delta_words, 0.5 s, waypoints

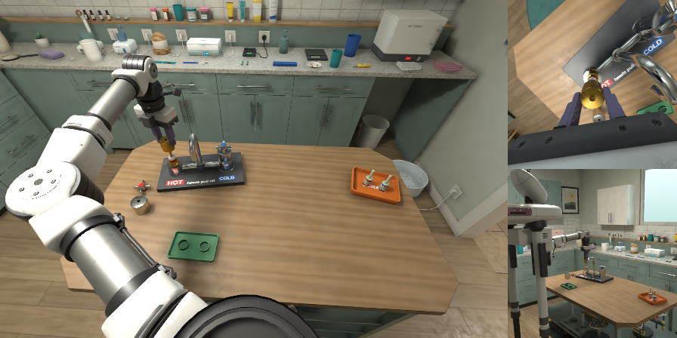R -281 447 564, 0 100 1, 92 0 -38, 39. Base. Head -4 46. Camera 1460, 0 72 70, 100 0 0

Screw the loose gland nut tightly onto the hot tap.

R down 47 close 10
